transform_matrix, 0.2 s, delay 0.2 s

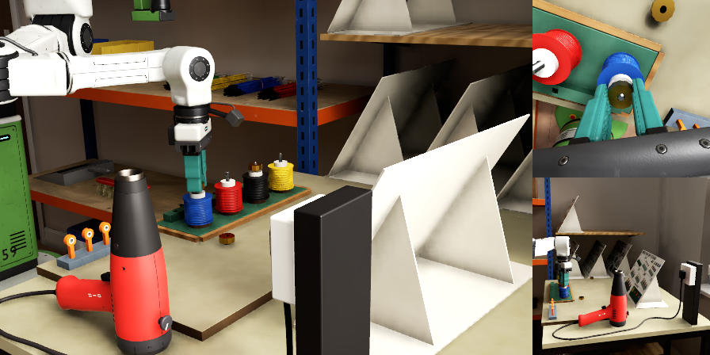R 720 -8 113, 0 0 -100, 49 -87 0, 27. Base. Camera 1597 -908 484, -59 76 -28, 79 61 -3
matrix: 0.874 0.485 0.002 0.720 0.485 -0.874 0.002 -0.008 0.003 -0.001 -1.000 0.113; gripper: 0.027
base: 0.000 0.000 0.000

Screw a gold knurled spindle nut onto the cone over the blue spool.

matrix: 0.912 -0.410 0.003 0.720 -0.410 -0.912 0.004 -0.009 0.001 -0.005 -1.000 0.112; gripper: 0.000
